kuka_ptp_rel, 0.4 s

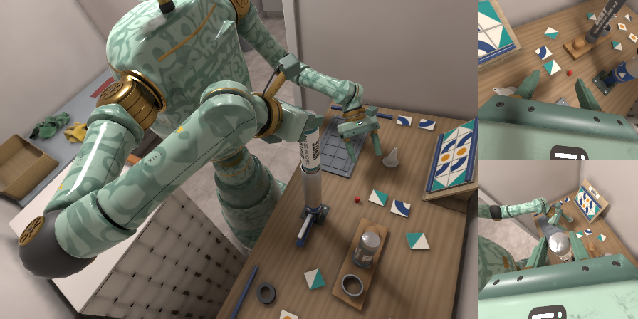R joints 102 64 -85 126 -87 57 -25, 413 -117 494, 25 72 -65, 94 -33 0, 43. L joints 22 19 -29 87 66 -59 162, 521 89 139, 46 -60 -65, -79 -62 1, 70. Torso joints 418. Base. Camera 546 -448 843, -48 43 -77, 85 46 -27

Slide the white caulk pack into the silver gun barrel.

R: PTP_REL {A1 -7.22, A2 0.66, A3 -3.40, A4 1.66, A5 -5.68, A6 -7.20, A7 1.21}
R: GRIP(40.8)
